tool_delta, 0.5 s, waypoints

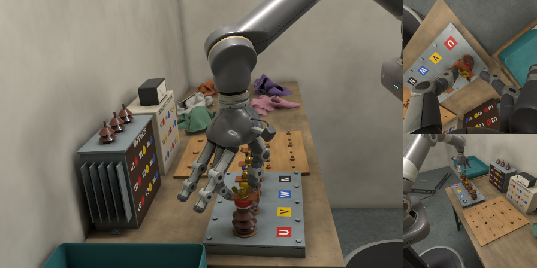R 38 416 780, -1 100 0, -81 0 -58, 47, tips 0 -37 176, 30 125 157, 0 33 178, -30 123 159. Camera 573, -4 35 94, 99 10 0

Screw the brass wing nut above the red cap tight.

R493492499500500497499t500502500i500500500m500499500r500502498
